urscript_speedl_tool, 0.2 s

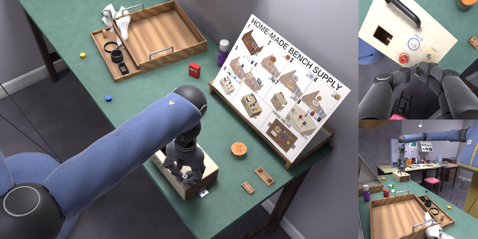R 14 1057 564, -1 100 0, 94 1 -35, 5, tips 0 -16 177, 15 10 178, -15 11 178. Base. Camera 1159, 0 80 59, 100 0 0

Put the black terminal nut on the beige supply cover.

speedl(in_tool([-0.002, 0.001, -0.028, -0.01, 0.00, -0.25]), a=5)
rq_move(238)
set_thumb([0.000, -0.022, 0.002])
set_index([0.000, 0.021, 0.001])
set_middle([0.000, 0.021, 0.002])
set_base([0.000, 0.000, 0.00])
